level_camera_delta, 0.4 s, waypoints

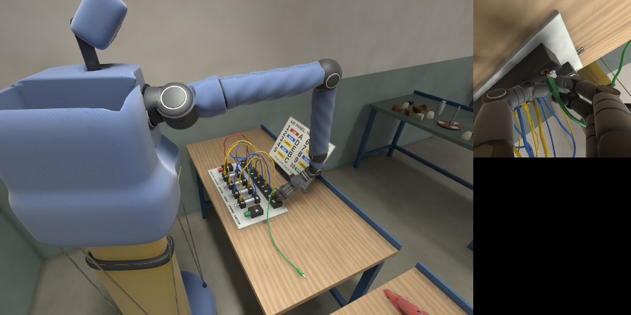R 195 921 951, -79 58 -18, -13 -46 -88, 4, tips 0 -15 159, 15 13 161, -15 10 160. Base. Camera 1847, -1 57 82, 100 2 0

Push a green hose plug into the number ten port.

R501496501502500499496t500502499i500495499m500499499 B500500500
